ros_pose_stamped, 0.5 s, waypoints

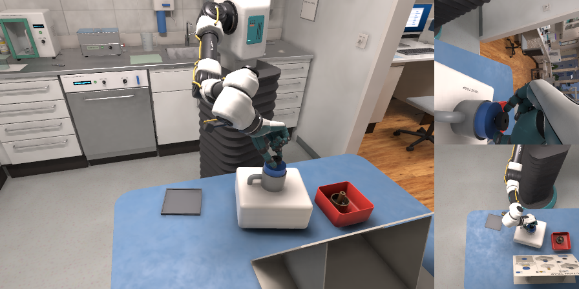R 575 -329 194, 49 25 -84, -44 90 0, 21, tips 15 22 124, 16 72 125, 6 43 74, -10 41 66, -21 39 60. Base. Camera 969 -798 623, -69 47 -55, 55 83 2
pose: {position: {x: 0.5749, y: -0.3294, z: 0.1939}, orientation: {x: -0.217, y: 0.933, z: 0.067, w: 0.278}}
gripper: {position: 0.0207}
thumb: {thumb_x: 0.0147, thumb_y: 0.0218, thumb_z: 0.1239}
index: {index_x: 0.0156, index_y: 0.0718, index_z: 0.1252}
middle: {middle_x: 0.0062, middle_y: 0.0432, middle_z: 0.0738}
ring: {ring_x: -0.0099, ring_y: 0.0407, ring_z: 0.0656}
little: {little_x: -0.0209, little_y: 0.0394, little_z: 0.0596}
base: {forward: 0.0000, left: 0.0000, turn_left: 0.000}

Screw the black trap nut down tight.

pose: {position: {x: 0.5732, y: -0.3305, z: 0.1945}, orientation: {x: -0.224, y: 0.932, z: 0.066, w: 0.278}}
gripper: {position: 0.0194}
thumb: {thumb_x: 0.0148, thumb_y: 0.0242, thumb_z: 0.1239}
index: {index_x: 0.0150, index_y: 0.0692, index_z: 0.1252}
middle: {middle_x: 0.0062, middle_y: 0.0433, middle_z: 0.0741}
ring: {ring_x: -0.0099, ring_y: 0.0407, ring_z: 0.0654}
little: {little_x: -0.0206, little_y: 0.0394, little_z: 0.0597}
base: {forward: 0.0000, left: 0.0001, turn_left: 0.000}
